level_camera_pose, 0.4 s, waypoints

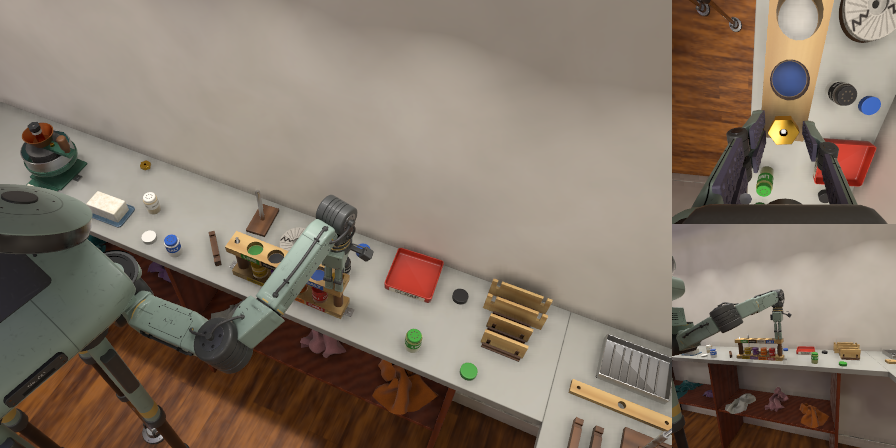R -12 1242 782, 0 100 0, 31 0 95, 44. Base. Camera 1405, -1 80 60, 100 1 0
R497811445500600500531500595044 B500500500

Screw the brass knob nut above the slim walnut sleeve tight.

R497811445500600500489500599025
